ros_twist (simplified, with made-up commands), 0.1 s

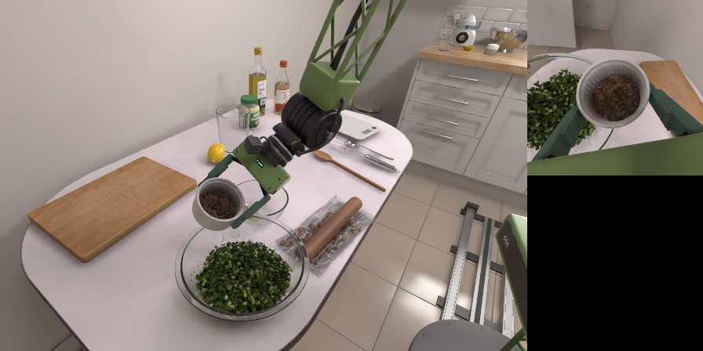R 778 234 165, 52 59 -61, 84 -25 48, 91. Base. Camera 530 617 545, 31 -76 -57, -92 -40 3

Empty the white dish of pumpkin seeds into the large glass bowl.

twist: {linear: {x: 0.013, y: 0.041, z: 0.006}, angular: {x: -0.21, y: -0.54, z: 0.26}}
gripper: {position: 0.082}
cmd_vel: {linear: {x: 0.000, y: 0.000}, angular: {z: 0.00}}
